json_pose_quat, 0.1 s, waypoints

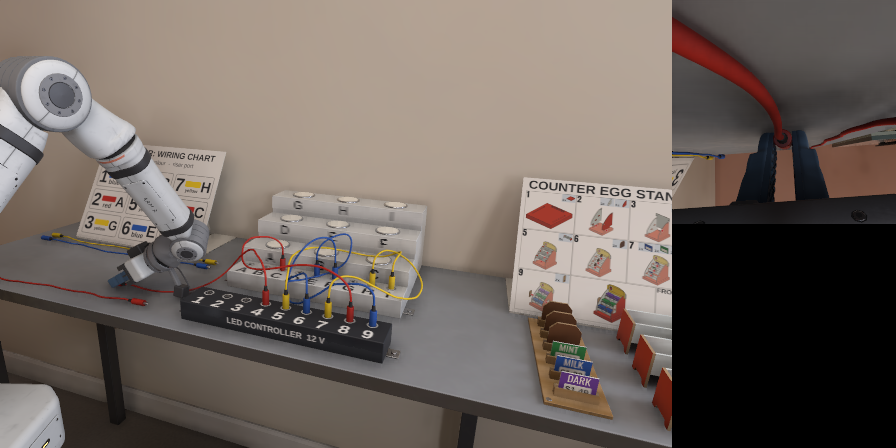R 135 480 15, -82 25 -52, -29 -96 0, 12. Base. Camera 584 -418 427, 4 96 -29, 100 -3 3
{"arm": {"position": [0.135, 0.480, 0.015], "rotation": [0.071, -0.864, 0.127, 0.483], "gripper": 0.012}, "base": [0.000, 0.000, 0.000]}

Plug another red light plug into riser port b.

{"arm": {"position": [0.144, 0.481, 0.035], "rotation": [0.069, -0.867, 0.124, 0.478], "gripper": 0.000}, "base": [0.001, 0.000, -0.001]}
